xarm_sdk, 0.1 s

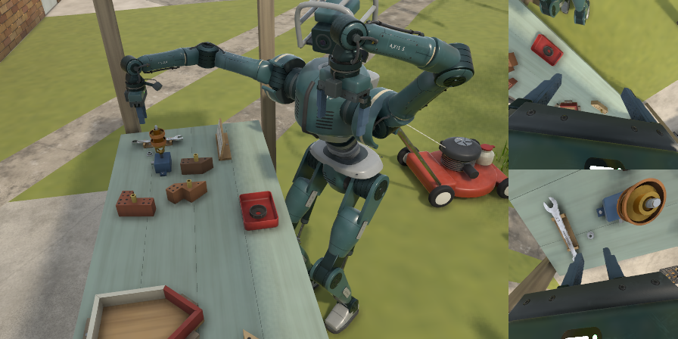R 503 -520 175, 0 0 -100, 58 82 0, 36. L 355 311 434, 0 0 -100, 0 100 0, 110. Base. Camera 1053 874 919, -50 -65 -57, -77 63 -4
right.set_servo_cartesian([503.5, -520.2, 174.6, 179.9, -0.1, 144.6])
right.set_gripper_position(281)
left.set_servo_cartesian([355.3, 310.8, 434.1, -180.0, 0.0, -180.0])
left.set_gripper_position(850)
base.move(0.0, 0.0, 0.0)

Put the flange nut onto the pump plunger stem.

right.set_servo_cartesian([503.5, -528.0, 123.0, 180.4, 0.1, 145.7])
left.set_servo_cartesian([355.3, 310.7, 434.1, -180.0, 0.0, -180.0])
base.move(-0.1, 0.3, 0.0)
